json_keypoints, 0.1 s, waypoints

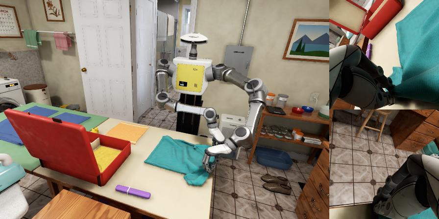R 533 279 850, -10 -14 -99, 57 80 -17, 0, tips 17 41 135, 25 54 135, 9 53 137, -11 47 60. L 786 253 896, 28 -9 -96, -26 95 -17, 0, tips 17 -41 135, 28 -55 136, 6 -56 137, -11 -51 131. Base. Camera 1495 225 1497, -88 -27 -40, -31 95 4
{"right": {"points": [544.7, 296.0, 968.4, 527.3, 270.9, 852.0, 538.7, 287.0, 848.5], "thumb": [16.9, 41.2, 135.4], "index": [25.4, 53.8, 135.4], "middle": [8.9, 53.4, 136.6], "ring": [-10.8, 47.1, 59.9]}, "left": {"points": [752.3, 263.9, 1011.2, 783.3, 262.6, 894.8, 788.4, 243.5, 898.1], "thumb": [16.8, -40.6, 135.4], "index": [28.1, -54.9, 135.9], "middle": [6.2, -56.0, 136.6], "ring": [-11.0, -51.2, 131.3]}, "base": [0.0, 0.0, 0.000]}

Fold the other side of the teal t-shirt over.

{"right": {"thumb": [19.8, 66.1, 125.8], "index": [22.1, 42.3, 130.4], "middle": [5.7, 41.4, 129.8], "ring": [-10.8, 46.5, 60.3]}, "left": {"points": [752.8, 261.7, 1011.2, 783.8, 261.1, 894.8, 789.2, 241.2, 898.2], "thumb": [19.8, -65.5, 126.4], "index": [22.1, -40.8, 130.0], "middle": [6.0, -47.8, 131.9], "ring": [-11.1, -51.1, 131.3]}, "base": [0.5, 0.0, 0.000]}
